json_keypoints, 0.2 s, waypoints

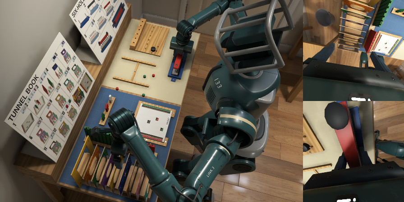R 305 -301 843, 0 1 -100, -100 1 0, 38. L 384 372 1084, -1 0 -100, 0 -100 0, 110. Base. Camera 223 770 2067, 11 -53 -84, -97 -26 4
{"right": {"points": [305.2, -302.2, 963.4, 334.0, -301.6, 843.4, 276.2, -300.8, 843.4]}, "left": {"points": [385.9, 372.0, 1203.6, 384.3, 307.1, 1083.6, 384.4, 437.1, 1083.6]}, "base": [0.0, 0.0, 0.000]}

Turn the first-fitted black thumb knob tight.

{"right": {"points": [304.7, -302.2, 981.8, 334.1, -301.4, 861.9, 276.3, -300.9, 861.7]}, "left": {"points": [384.0, 371.2, 1203.2, 384.0, 306.2, 1083.2, 383.9, 436.2, 1083.2]}, "base": [0.5, 0.3, 0.000]}
